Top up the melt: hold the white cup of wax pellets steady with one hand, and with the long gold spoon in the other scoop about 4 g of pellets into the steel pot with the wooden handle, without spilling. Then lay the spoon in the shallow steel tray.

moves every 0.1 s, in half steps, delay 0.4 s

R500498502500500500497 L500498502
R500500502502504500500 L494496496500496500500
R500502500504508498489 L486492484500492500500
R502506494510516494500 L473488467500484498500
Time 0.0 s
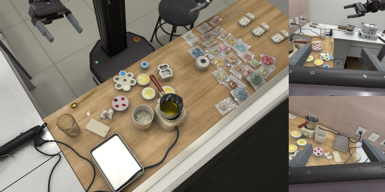C565 R444653379563529428441458431110e378565416 L546665433418507443443495582110e600605535

R502510488516526492476 L459480449502474496496
R502512484520536491500 L452474437502468496500
R503516482526546489487 L446470430502464498494
R505520482530552487500 L446470426502462498500
R505524482532554487489 L446470426502462496500
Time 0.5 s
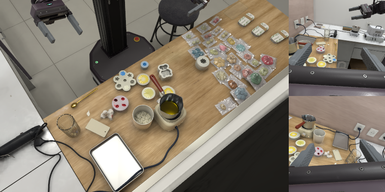C565 R444654377557532424434464435093e378566415 L542663427424508436435495576110e600606535

R505534482532554487500 L446470428504462496500
R506544484532554487490 L446470428504462496500
R504544488528548489500 L452474441502468496495
R502538492520536493500 L465482457502476498500
R502534496516526494500 L473484469500482498500
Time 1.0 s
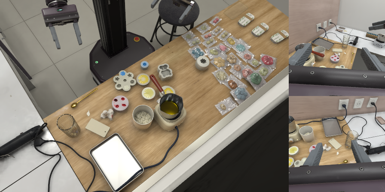C565 R445662371521551417405490470062e380575410 L526654405453512413412495547105e594619527

R504532500514524494500 L477486471500484498500
R504530500514524494491 L477486473502484498500e469526459
R504530500512520494500 L481488477502486498500e471522463
R500528502510516494500 L483490480500488498497e473520469
R502528504510514494500 L485490482500488500497
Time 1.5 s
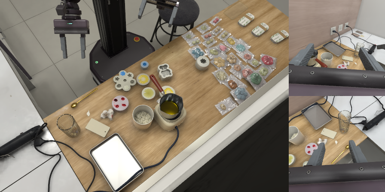C565 R447672368500566425400500499052e383580406 L517649393473514405404497527100e586629518

R502528504510514496500 L486490484500490500497
R498528504510516496500 L486490484500490500500
R498528502510516496500 L486490484500490498500
R498540500512520496494 L481488475500486498500
R502568498520532493500 L469482459500476498500
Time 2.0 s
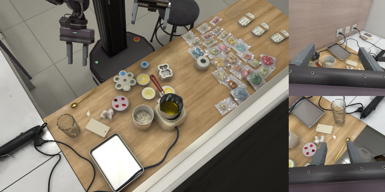C565 R448680366492573432402504517043e384580405 L512647386485516402401497515097e578635508

R504590496526544489488 L461478455502474498500e420510418
R506598494528548489500 L467482465502480498500e446490420
R508594496526544491484 L483486480500486498500e470486443
R510580502524538491500 L494492496e487492474
R510562502518532491500
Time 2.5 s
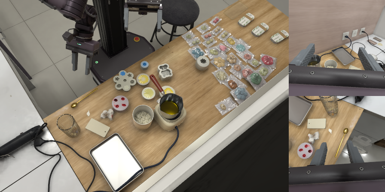C565 R449694365482582446408506539043e394589396 L506643377501517401400499499097e565641498

R508542502512522494500
R504524500506512496500
R500510500
hold
R500498504500500500500
